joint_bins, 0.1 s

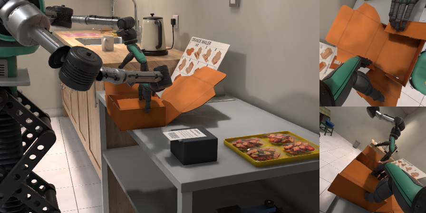R joints 46 45 -59 83 121 -56 -82, 470 -84 863, 1 42 -91, 4 90 42, 61, tips 15 9 125, 21 83 125, 4 86 125, -13 79 122, -27 81 109. L joints 76 47 -80 97 74 -75 17, 486 161 921, -33 20 -92, -78 49 39, 96, tips 15 12 123, 21 -106 124, 4 -107 125, -13 -107 121, -28 -105 102. Torso joints 299. Base. Camera 35 -1487 1249, 32 91 -26, 94 -33 0

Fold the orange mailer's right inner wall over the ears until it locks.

128 128 128 128 128 128 128 157 128 128 128 128 128 128 128 128 128 128 128 128 128 128 128 126 125 130 113 134 133 101 255 128 128 128 128 128 128 128 128 128 128 128 128 128 128 128 128 128 128 128
